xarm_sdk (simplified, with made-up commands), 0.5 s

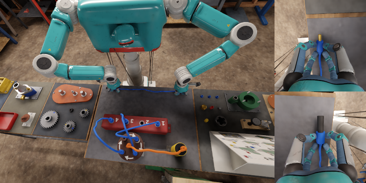R 288 -93 859, -12 -12 -99, -68 74 -1, 28, tips 0 -21 124, 24 0 123, 0 21 123, -19 0 123. L 311 343 858, -9 16 -98, 76 65 4, 21, tips 0 17 124, 20 0 124, 0 -17 123, -17 0 123. Base. Camera 708 143 1628, -45 -9 -89, -5 100 -8
right.set_servo_cartesian([288.1, -93.3, 858.6, -179.3, -9.6, -137.5])
right.set_gripper_position(190)
right.move_thumb(0.0, -21.1, 123.7)
right.move_index(24.1, 0.0, 123.3)
right.move_middle(0.0, 20.5, 123.1)
right.move_ring(-18.7, 0.0, 123.2)
left.set_servo_cartesian([310.9, 342.8, 858.2, 177.9, -10.3, 131.1])
left.set_gripper_position(141)
left.move_thumb(0.0, 17.2, 123.9)
left.move_index(20.4, 0.0, 123.7)
left.move_middle(0.0, -17.2, 123.5)
left.move_ring(-17.2, 0.0, 123.2)
base.move(0.0, 0.0, 0.0)

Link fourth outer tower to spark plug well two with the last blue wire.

right.set_servo_cartesian([287.7, -92.5, 856.6, -179.3, -9.6, -137.5])
right.set_gripper_position(54)
right.move_thumb(0.0, -20.9, 122.7)
right.move_index(24.7, 0.0, 123.9)
right.move_middle(0.0, 10.9, 123.3)
right.move_ring(-9.2, 0.0, 123.3)
left.set_servo_cartesian([310.5, 343.2, 856.2, 177.9, -10.3, 131.1])
left.set_gripper_position(23)
left.move_thumb(0.0, 12.0, 121.1)
left.move_index(11.9, 0.0, 119.6)
left.move_middle(0.0, -5.2, 119.1)
left.move_ring(-7.0, 0.0, 119.6)
